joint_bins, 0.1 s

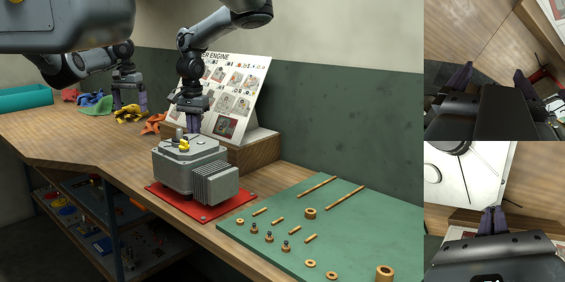R joints 74 10 -101 67 -71 -9 155, 513 -47 144, 0 0 -100, 12 99 0, 9. L joints 41 -7 25 58 -79 -111 62, 590 229 193, 0 0 -100, 0 -100 0, 94. Torso joints 658. Base. Camera -513 -499 521, 88 34 -34, 34 -94 -4

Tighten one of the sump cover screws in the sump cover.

128 128 127 128 128 128 124 35 128 128 129 129 128 127 128 255 128 128 128 128
